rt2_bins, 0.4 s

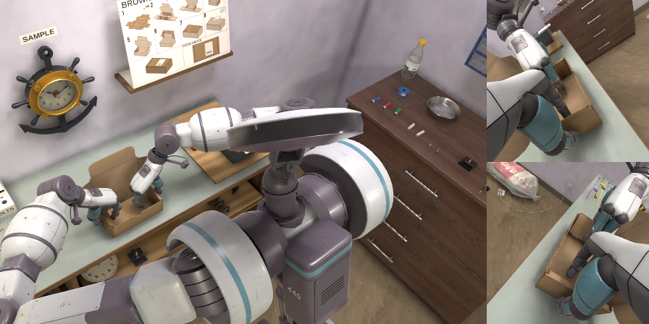R 606 22 24, 0 -7 -100, -4 100 -7, 26, tips 22 25 153, 23 87 153, 9 55 78. L 606 179 40, 1 -3 -100, -3 100 -3, 13, tips 21 -33 152, 23 -79 154, 9 -54 89. Base. Camera -292 508 1367, 47 -49 -74, -63 -77 11

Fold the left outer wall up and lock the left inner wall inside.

0 128 128 128 128 128 128 232 128 128 128 128 128 128 128 128 128 128 130 124 167 129 128 255 128 124 127 129 133 127 128 128 126 128 128 128
